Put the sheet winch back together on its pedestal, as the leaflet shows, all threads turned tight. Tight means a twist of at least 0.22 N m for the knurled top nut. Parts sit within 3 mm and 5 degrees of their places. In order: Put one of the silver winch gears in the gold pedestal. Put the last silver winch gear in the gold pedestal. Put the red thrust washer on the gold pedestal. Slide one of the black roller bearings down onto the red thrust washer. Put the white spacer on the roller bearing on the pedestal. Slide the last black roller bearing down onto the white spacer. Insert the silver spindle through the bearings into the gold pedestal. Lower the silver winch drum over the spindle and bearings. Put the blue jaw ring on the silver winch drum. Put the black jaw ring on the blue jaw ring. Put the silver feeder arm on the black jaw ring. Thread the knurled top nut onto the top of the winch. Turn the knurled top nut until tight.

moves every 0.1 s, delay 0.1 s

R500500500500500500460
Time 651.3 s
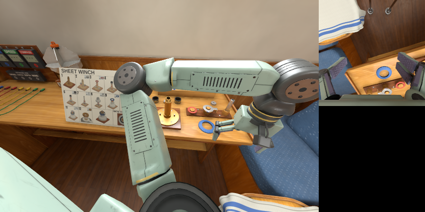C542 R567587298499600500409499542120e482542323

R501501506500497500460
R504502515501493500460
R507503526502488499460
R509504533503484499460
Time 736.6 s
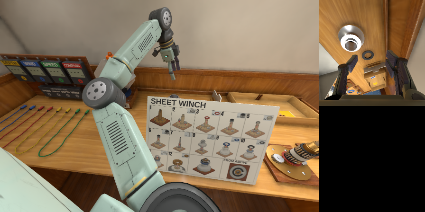C542 R522565391533594512529477593075e460550316

R499521478493502503500
R499532469489503505500
R499536467488504505500
R499532473490503504500e491507496
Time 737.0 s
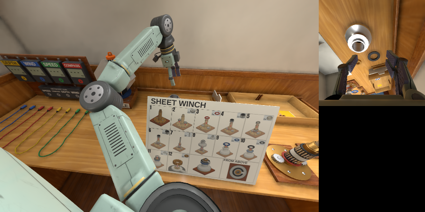C542 R522572383529596504532487594075e456553315

R499523484492502503500e496497496
R499514492495501502500e500496499
R500506497498501501500e501498500
R500503499
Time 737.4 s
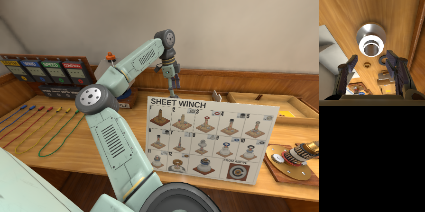C542 R521583375525597492535499594075e454554313

hold
hold
hold
R501507500
R501515500
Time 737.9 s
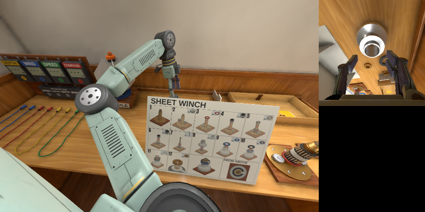C542 R521583375524597491536500593075e454554313

R501520500
R500520500
R500516500
R500512500
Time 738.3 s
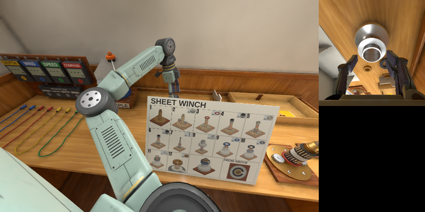C542 R522591375524597491536500593075e452558313

R500506500
hold
hold
hold
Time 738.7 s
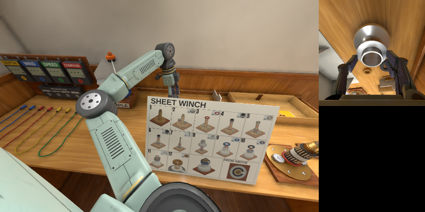C542 R522594375524597491536500593075e452559313

R500500500499500500468
hold
hold
hold
hold
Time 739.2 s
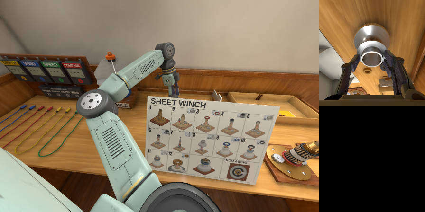C542 R522594375524596490536500593061e452559313

hold
hold
hold
hold
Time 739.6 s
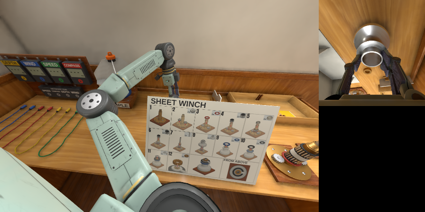C542 R522594375524596490536500593055e452559313

hold
R500494500
R500483500
R500469504502499500500
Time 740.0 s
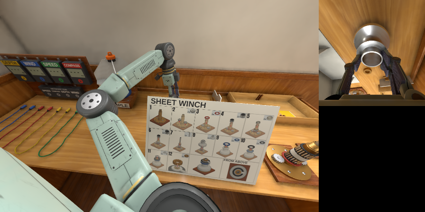C543 R522594375524596490536501593055e452559313

R499458509506499499500
R497454517508498498500
R496454524509497497500
R496456528509497497500
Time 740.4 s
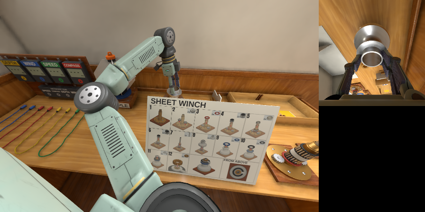C542 R521578379526597497534494594055e455551313

R495456530510498497500
R495462526509498498500
R496472519507498498500
R498483512
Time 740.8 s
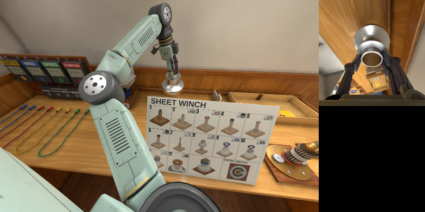C543 R519561390529595510530481593055e461544314

R499491506502499499500
R500496502
R500497500501500500500
hold
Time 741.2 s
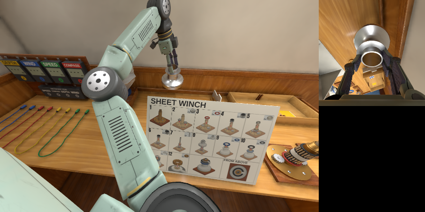C543 R519557394530594514529477593055e464542314

hold
hold
B499498500
B495493500
B490486500
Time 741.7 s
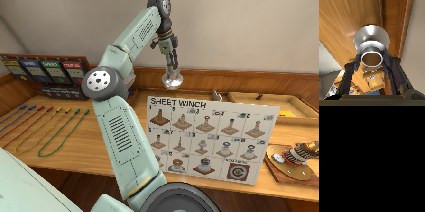C543 R519557394530594514529477593055e464542314

B485479500
B480473500
B476468500
B473463500
